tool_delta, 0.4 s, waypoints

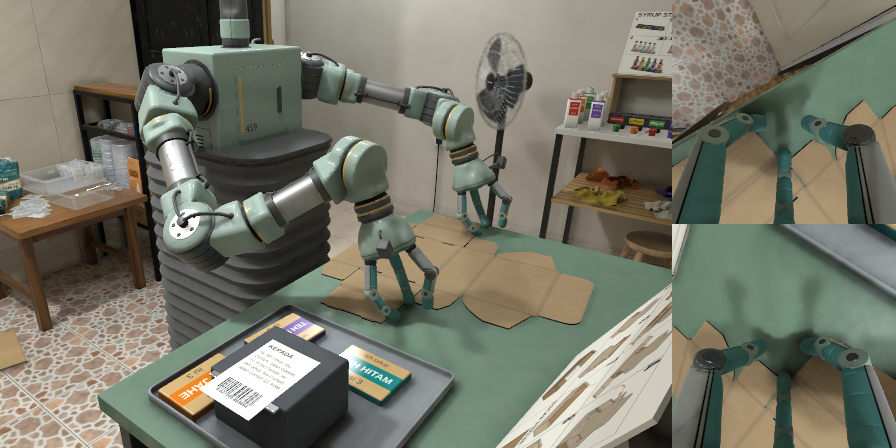R 120 432 727, 36 90 -23, -76 43 49, 46, tips 0 -31 147, 27 15 147, -27 15 147. L 338 433 1064, 36 91 -23, 76 -42 -50, 45, tips 0 31 146, 27 -15 146, -27 -15 146. Base. Camera 454, 0 38 93, 100 -1 0

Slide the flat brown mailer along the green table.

R487519492500502505501i500501499m500501500 L510499500500498505501t500500500i500500500m500500500 B500500500
